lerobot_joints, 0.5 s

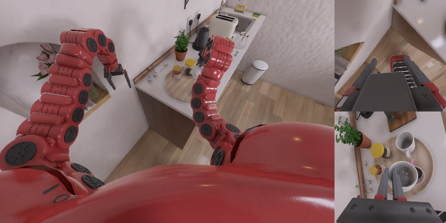R joints 43 19 -31 22 -38 -39 -138, 719 -314 212, 55 -5 -83, -77 -41 -49, 9. L joints 51 35 -32 5 14 -38 19, 655 170 177, 0 0 -100, 0 -100 0, 80. Torso joints 727. Camera 152 -12 668, 50 -9 -86, -17 -98 0
{"right_j1.pos": 43.3, "right_j2.pos": 19.5, "right_j3.pos": -31.0, "right_j4.pos": 21.9, "right_j5.pos": -38.1, "right_j6.pos": -38.9, "right_j7.pos": -138.4, "right_grip.pos": 12, "left_j1.pos": 50.6, "left_j2.pos": 34.6, "left_j3.pos": -32.3, "left_j4.pos": 5.0, "left_j5.pos": 13.8, "left_j6.pos": -38.4, "left_j7.pos": 19.4, "left_grip.pos": 100, "t1.pos": 726.8}

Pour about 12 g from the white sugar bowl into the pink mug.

{"right_j1.pos": 34.4, "right_j2.pos": 17.8, "right_j3.pos": -31.6, "right_j4.pos": 24.7, "right_j5.pos": -47.3, "right_j6.pos": -39.5, "right_j7.pos": -127.1, "right_grip.pos": 0, "left_j1.pos": 50.4, "left_j2.pos": 34.6, "left_j3.pos": -32.3, "left_j4.pos": 5.0, "left_j5.pos": 13.8, "left_j6.pos": -38.4, "left_j7.pos": 19.4, "left_grip.pos": 100, "t1.pos": 726.9}
